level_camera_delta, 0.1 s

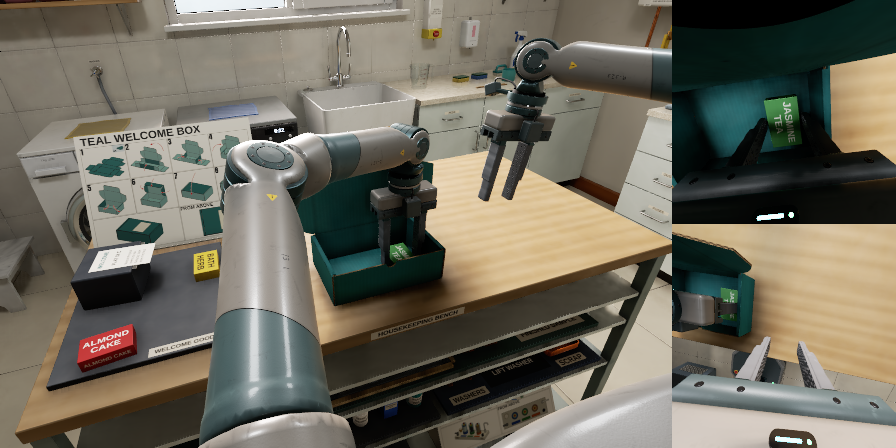R 318 376 732, -15 99 -5, 94 15 32, 50. L 121 512 710, 0 100 -1, 95 0 31, 65. Base. Camera 539, -2 51 86, 100 5 0

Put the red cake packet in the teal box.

R500500500 L500440501500500500500 B500500500
